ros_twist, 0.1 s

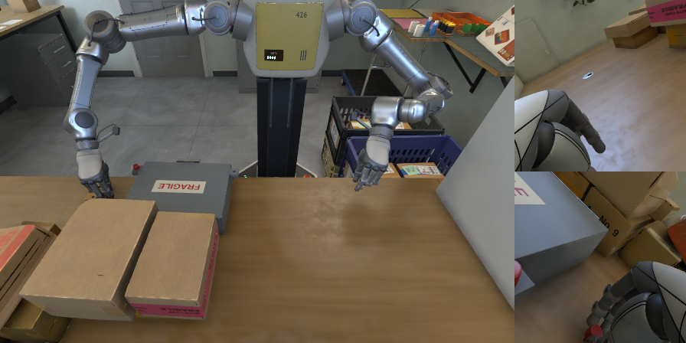R 533 -586 38, 0 0 -100, 96 27 0, 8, tips 17 39 134, 26 64 135, 7 62 135, -11 46 61. L 527 212 94, 13 -23 -96, -98 12 -16, 16, tips 15 -28 134, 16 -73 136, 7 -47 80, -11 -43 72. Base. Camera 1099 -71 682, -72 -3 -69, -3 100 -1

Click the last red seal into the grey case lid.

right_twist: {linear: {x: 0.000, y: -0.002, z: 0.041}, angular: {x: 0.00, y: 0.00, z: 0.00}}
right_gripper: {position: 0.000}
right_thumb: {thumb_x: 0.001, thumb_y: 0.013, thumb_z: -0.011}
right_index: {index_x: 0.000, index_y: -0.008, index_z: -0.009}
right_middle: {middle_x: 0.000, middle_y: 0.000, middle_z: 0.000}
right_ring: {ring_x: 0.000, ring_y: 0.000, ring_z: 0.000}
left_twist: {linear: {x: 0.000, y: 0.000, z: 0.000}, angular: {x: 0.00, y: 0.00, z: 0.00}}
left_gripper: {position: 0.016}
left_thumb: {thumb_x: 0.000, thumb_y: 0.000, thumb_z: 0.000}
left_index: {index_x: 0.000, index_y: 0.000, index_z: 0.000}
left_middle: {middle_x: 0.000, middle_y: 0.000, middle_z: 0.000}
left_ring: {ring_x: 0.000, ring_y: 0.000, ring_z: 0.000}
cmd_vel: {linear: {x: 0.000, y: 0.000}, angular: {z: 0.00}}
